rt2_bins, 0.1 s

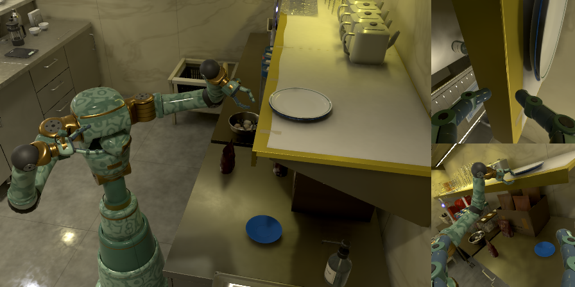R 363 -110 618, -2 100 -7, 96 -1 -28, 83, tips 0 -50 96, 0 49 97. L 412 386 593, 76 41 -51, 45 24 86, 19, tips 0 15 97, 0 -15 97. Camera 1232 -288 1201, -68 44 -59, 55 83 0

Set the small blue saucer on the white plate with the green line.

0 128 128 128 128 128 128 0 128 128 128 128 128 128 133 119 112 127 129 130 196 128 128 128 128 128 128
